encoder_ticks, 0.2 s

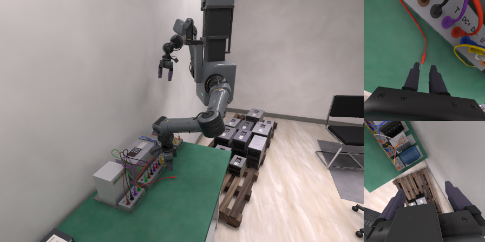R joints 0 141 46 138 -53 48 146, 313 -185 483, 18 5 -98, 61 -79 7, 94. L joints 72 68 -93 116 -77 -11 -49, 353 349 88, -7 -1 -100, -9 -100 2, 25. Torso joints 512. Base. Camera 417 1217 817, -14 -88 -45, -99 17 -2
2043,3655,2574,3623,1450,2596,3706,94,2862,2827,986,3364,1176,1918,1486,25,512,0,0,2048

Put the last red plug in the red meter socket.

2043,3654,2574,3623,1450,2596,3707,94,2866,2800,957,3334,1180,1916,1483,25,512,0,0,2048
